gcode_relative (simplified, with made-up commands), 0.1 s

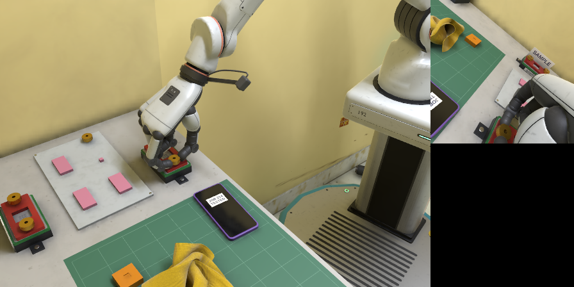R 591 -303 830, -1 0 -100, 99 -17 -1, 7, tips 24 46 154, 26 86 156, 9 64 89, -14 61 79, -31 59 72. Camera 1086 258 1449, -60 -53 -60, -66 75 0

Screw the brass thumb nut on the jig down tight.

G91 G1 X0.3 Y1.5 Z-0.3 A0.0 B0.0 C0.0 S0.0
M100 (thumb) -3.8 -11.7 5.1
M100 (index) -1.6 13.8 5.9
